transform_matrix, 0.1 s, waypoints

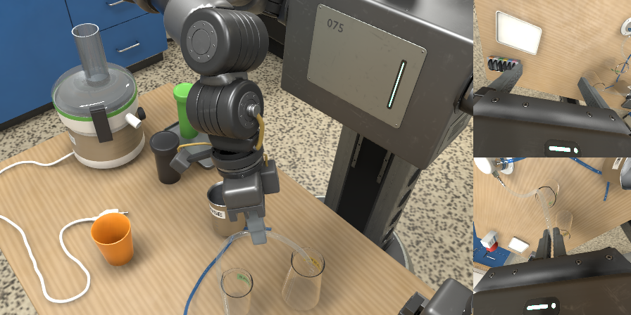R 476 79 181, 0 33 -94, -71 -67 -23, 6. L 511 367 252, 0 0 -100, 0 -100 0, 110. Camera 761 315 722, -49 -49 -72, -71 70 1
right matrix: 0.707 -0.707 0.003 0.476 -0.668 -0.667 0.329 0.079 -0.230 -0.234 -0.944 0.181; gripper: 0.006
left matrix: 1.000 0.000 0.000 0.511 0.000 -1.000 0.000 0.367 0.000 0.000 -1.000 0.252; gripper: 0.110

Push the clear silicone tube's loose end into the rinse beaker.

right matrix: 0.790 -0.594 -0.152 0.499 -0.505 -0.771 0.388 0.077 -0.348 -0.230 -0.909 0.206; gripper: 0.000
